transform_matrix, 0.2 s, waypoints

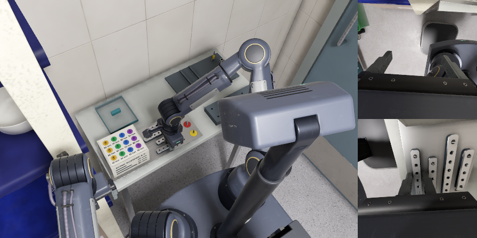R 358 -22 886, 1 0 -100, 100 1 1, 22. L 191 312 1123, 0 0 -100, 0 -100 0, 110. Base. Camera -126 276 1944, 45 -31 -84, -52 -85 4
right matrix: -0.005 1.000 0.008 0.358 1.000 0.005 0.001 -0.022 0.001 0.008 -1.000 0.886; gripper: 0.022
left matrix: 1.000 0.000 -0.002 0.191 0.000 -1.000 0.000 0.312 -0.002 0.000 -1.000 1.123; gripper: 0.110
base: 0.000 0.000 0.000

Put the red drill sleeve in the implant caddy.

right matrix: -0.005 1.000 0.007 0.358 1.000 0.005 0.001 -0.023 0.001 0.007 -1.000 0.896
left matrix: 1.000 0.000 -0.001 0.191 0.000 -1.000 0.001 0.312 -0.001 -0.001 -1.000 1.123
